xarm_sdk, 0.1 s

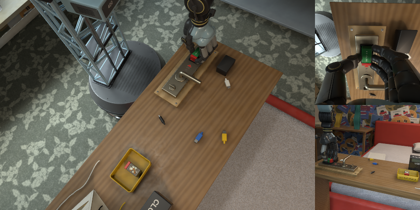R 563 -65 853, 0 0 -100, 97 -25 0, 24, tips 0 -27 176, 30 20 178, 0 21 178, -30 20 178. Camera 742 -608 1626, -27 31 -91, 90 42 -13
arm.set_servo_cartesian([563.0, -64.9, 852.6, -179.9, 0.0, 75.6])
arm.set_gripper_position(136)
arm.move_thumb(0.0, -27.0, 175.5)
arm.move_index(30.3, 19.8, 177.9)
arm.move_middle(0.0, 20.6, 177.6)
arm.move_ring(-30.3, 20.1, 178.0)

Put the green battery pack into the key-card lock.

arm.set_servo_cartesian([563.6, -64.1, 852.6, -179.9, -0.1, 75.6])
arm.set_gripper_position(128)
arm.move_thumb(0.0, -27.6, 175.0)
arm.move_index(30.3, 19.9, 177.9)
arm.move_ring(-30.3, 20.2, 178.1)
